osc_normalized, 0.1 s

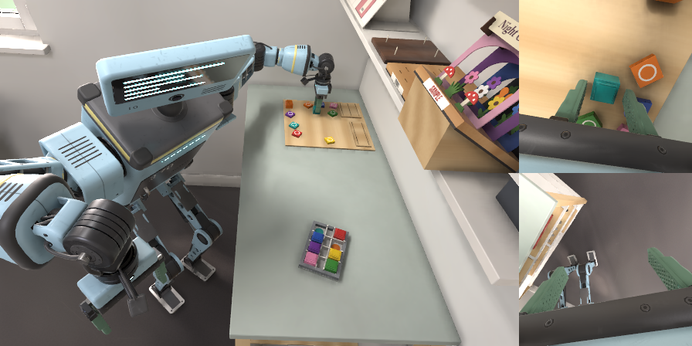R 466 -372 270, 0 0 -100, 0 -100 0, 110. L 212 759 41, 0 -1 -100, -60 80 -1, 50. Base. Camera 782 -451 856, -42 58 -70, 78 63 5

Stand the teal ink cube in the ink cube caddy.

[0.000, 0.000, 0.000, 0.000, 0.000, 0.000, -1.00, 0.000, 0.000, -0.003, 0.000, 0.000, 0.000, 0.09, 0.000, 0.000, 0.000]
